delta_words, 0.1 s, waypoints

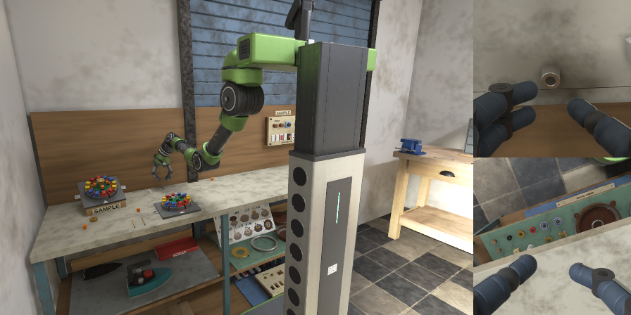R 534 414 1419, -1 100 0, -96 0 -27, 66, tips 0 -21 146, 12 104 128, -12 21 147. L -429 453 1394, -6 99 15, -93 0 -36, 24, tips 0 21 145, 12 -20 147, -12 -20 146. Base. Camera 519, 0 23 97, 100 1 0

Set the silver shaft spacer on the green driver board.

R down 6 tipaway 0 close 1t500500500i500500500m500500500 L right 1 down 6 tipaway 0 open 1t500500500i500500500m500500500 B500500500
